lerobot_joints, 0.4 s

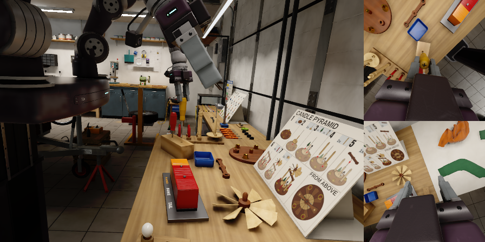R joints 11 -2 16 128 3 3 -3, 439 -261 380, 56 -11 -82, -18 -98 0, 70. L joints 32 22 18 108 28 34 -113, 402 332 272, 15 -22 -96, -84 -54 -1, 27. Torso joints 871. Base. Camera 388 -634 386, 1 98 -22, 100 0 5
{"right_j1.pos": 11.0, "right_j2.pos": -2.5, "right_j3.pos": 16.5, "right_j4.pos": 128.4, "right_j5.pos": 2.8, "right_j6.pos": 3.1, "right_j7.pos": -3.2, "right_grip.pos": 74, "left_j1.pos": 32.0, "left_j2.pos": 22.1, "left_j3.pos": 18.4, "left_j4.pos": 107.6, "left_j5.pos": 28.1, "left_j6.pos": 34.3, "left_j7.pos": -113.0, "left_grip.pos": 28, "t1.pos": 870.6, "forward.pos": 0.0, "left.pos": 0.0, "turn_left.pos": 0.0}

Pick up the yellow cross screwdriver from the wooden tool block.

{"right_j1.pos": 11.0, "right_j2.pos": -2.4, "right_j3.pos": 16.4, "right_j4.pos": 128.4, "right_j5.pos": 2.5, "right_j6.pos": 3.1, "right_j7.pos": -3.0, "right_grip.pos": 74, "left_j1.pos": 32.0, "left_j2.pos": 23.2, "left_j3.pos": 19.3, "left_j4.pos": 107.0, "left_j5.pos": 29.5, "left_j6.pos": 33.0, "left_j7.pos": -114.6, "left_grip.pos": 0, "t1.pos": 870.7, "forward.pos": 0.0, "left.pos": 0.0, "turn_left.pos": 0.0}
